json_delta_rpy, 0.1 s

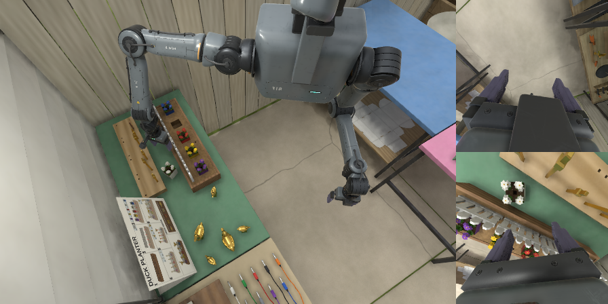R 166 -610 973, 1 1 -100, -19 -98 -1, 78. L 300 300 897, 0 0 -100, 0 -100 0, 94. Base. Camera 731 -94 2117, -45 -13 -89, -17 98 -6

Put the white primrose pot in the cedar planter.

{"right": {"position": {"x": 19.9, "y": 5.9, "z": -10.3}, "rotation": {"roll": -0.4, "pitch": 0.4, "yaw": -3.3}}}
